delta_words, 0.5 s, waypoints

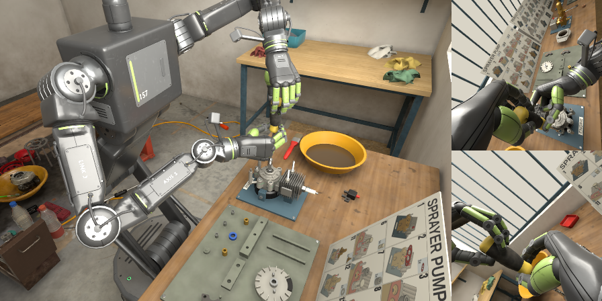R 132 439 689, 59 0 81, 81 1 -59, 16, tips 15 27 124, 23 58 124, 9 59 123, -10 43 56, -22 42 51. L 122 373 692, -1 100 -1, -20 1 98, 19, tips 13 -30 123, 22 -61 124, 4 -67 126, -12 -60 122, -28 -61 109. Base. Camera 1476, -1 60 80, 100 2 0

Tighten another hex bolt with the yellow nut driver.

R left 1 up 1 away 1 tipnear 1 ccw 2 close 14t500508498i499498499m497497499r500500500l500500500 L left 1 up 2 away 1 ccw 1 tipright 1 close 13t499494498i500503499m500503499r500499500l501500499 B500500500
